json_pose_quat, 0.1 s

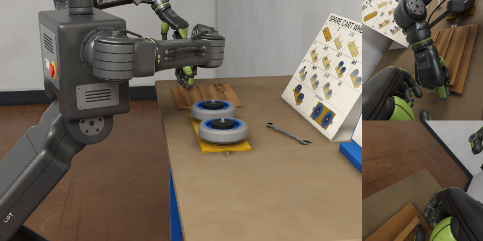R 428 288 1, 0 4 -100, -5 100 4, 11, tips 17 28 107, 18 65 108, 6 43 74, -10 40 66, -21 39 60. L 425 370 118, -1 0 -100, -50 87 0, 11, tips 17 -28 106, 17 -66 108, 6 -44 74, -9 -40 66, -21 -39 59. Base. Camera -329 -1496 508, 37 88 -31, 92 -39 -2
{"right": {"position": [0.428, 0.288, 0.001], "rotation": [0.002, -0.022, 1.000, 0.018], "gripper": 0.011, "thumb": [0.017, 0.028, 0.107], "index": [0.018, 0.065, 0.108], "middle": [0.006, 0.043, 0.074], "ring": [-0.010, 0.040, 0.066], "little": [-0.021, 0.039, 0.060]}, "left": {"position": [0.425, 0.370, 0.118], "rotation": [0.004, 0.259, -0.966, 0.000], "gripper": 0.011, "thumb": [0.017, -0.028, 0.106], "index": [0.017, -0.066, 0.108], "middle": [0.006, -0.044, 0.074], "ring": [-0.009, -0.040, 0.066], "little": [-0.021, -0.039, 0.059]}, "base": [0.000, 0.000, 0.000]}

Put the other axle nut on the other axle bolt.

{"right": {"position": [0.428, 0.289, -0.005], "rotation": [0.003, -0.022, 1.000, 0.018], "gripper": 0.012, "middle": [0.006, 0.044, 0.074], "ring": [-0.010, 0.040, 0.065], "little": [-0.022, 0.039, 0.059]}, "left": {"position": [0.425, 0.369, 0.118], "rotation": [0.004, 0.259, -0.966, -0.001], "gripper": 0.012, "thumb": [0.018, -0.028, 0.107], "index": [0.018, -0.066, 0.108], "middle": [0.006, -0.043, 0.074], "ring": [-0.009, -0.040, 0.065], "little": [-0.022, -0.039, 0.059]}}
